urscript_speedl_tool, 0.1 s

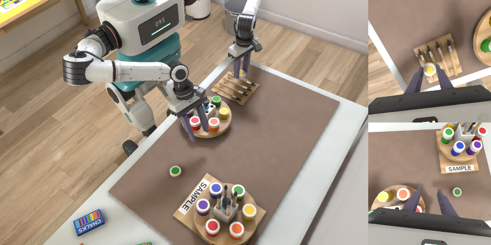R -2 915 661, 24 92 -30, -78 0 -62, 52. L 192 954 1012, 1 100 1, -78 1 -62, 42. Base. Camera 1790, -5 79 61, 100 6 0

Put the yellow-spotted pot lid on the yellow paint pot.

speedl(in_tool([0.010, 0.208, 0.088, 0.06, -0.65, -0.22]), a=5) # right
rq_move(144) # right
speedl(in_tool([0.108, 0.196, -0.056, 0.00, 0.00, 0.00]), a=5) # left
rq_move(192) # left
set_base([0.000, 0.000, 0.00])
